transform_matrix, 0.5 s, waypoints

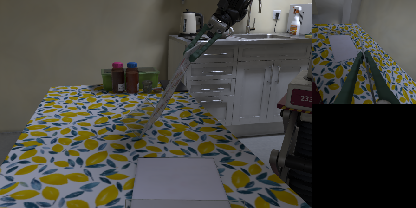R 308 -354 272, 86 -14 -50, 16 -84 52, 3. Camera 1047 23 395, -78 -53 -32, -56 83 0
matrix: 0.490 0.162 0.856 0.308 0.526 -0.838 -0.143 -0.354 0.695 0.521 -0.496 0.272; gripper: 0.003

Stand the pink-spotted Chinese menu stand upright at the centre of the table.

matrix: 0.612 -0.290 0.735 0.412 0.015 -0.926 -0.378 -0.441 0.790 0.242 -0.563 0.302; gripper: 0.000
